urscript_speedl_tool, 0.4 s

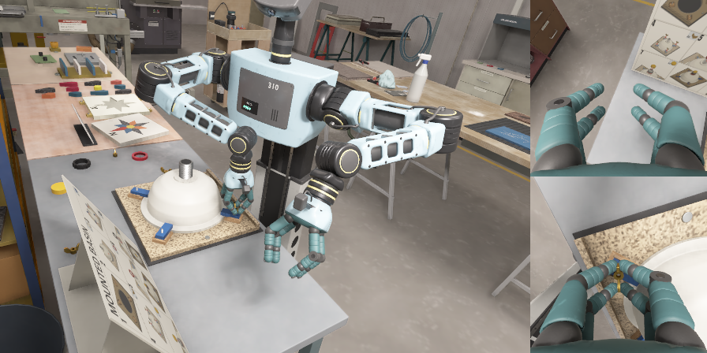R -3 650 925, 1 100 0, -95 1 -30, 0, tips 18 -8 131, 19 7 131, -19 8 131, -19 -7 131. L 101 481 519, -36 79 -50, -81 0 59, 38, tips 18 27 131, 19 -27 131, -19 -27 131, -19 27 130. Base. Camera 712, 7 50 86, 99 -13 0

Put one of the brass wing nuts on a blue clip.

speedl(in_tool([0.000, -0.003, -0.008, -0.01, 0.44, -0.01]), a=5) # right
rq_move(241) # right
set_thumb([0.000, -0.032, 0.008]) # right
set_index([0.000, 0.045, 0.016]) # right
set_middle([0.000, 0.042, 0.015]) # right
set_ring([0.000, -0.041, 0.015]) # right
speedl(in_tool([0.000, -0.001, 0.001, 0.00, 0.00, 0.00]), a=5) # left
rq_move(169) # left
set_thumb([0.000, 0.000, 0.000]) # left
set_index([0.000, 0.000, 0.000]) # left
set_middle([0.000, 0.000, 0.000]) # left
set_ring([0.000, 0.000, 0.000]) # left
set_base([0.000, 0.000, 0.000])
